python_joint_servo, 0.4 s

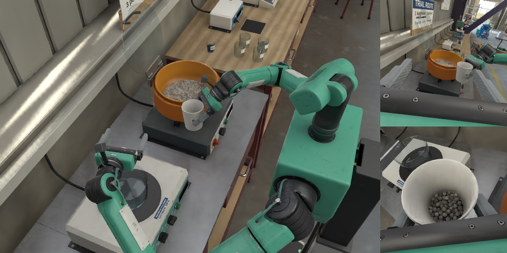R joints 46 51 -42 133 -122 66 31, 532 -125 349, 55 58 -60, 65 -75 -12, 83. L joints 52 46 -18 100 -59 66 -38, 610 215 558, 21 -97 -9, -98 -21 1, 110. Torso joints 783. Camera 123 825 1438, 27 -61 -74, -92 -40 -1
right.servo_j([0.806, 0.884, -0.738, 2.328, -2.137, 1.146, 0.535])
right.gripper.move(0.083)
left.servo_j([0.913, 0.796, -0.321, 1.748, -1.023, 1.146, -0.660])
left.gripper.move(0.110)
torso.move(0.783)

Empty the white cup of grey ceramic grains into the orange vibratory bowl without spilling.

right.servo_j([0.839, 0.899, -0.649, 2.234, -2.121, 1.211, 0.722])
right.gripper.move(0.080)
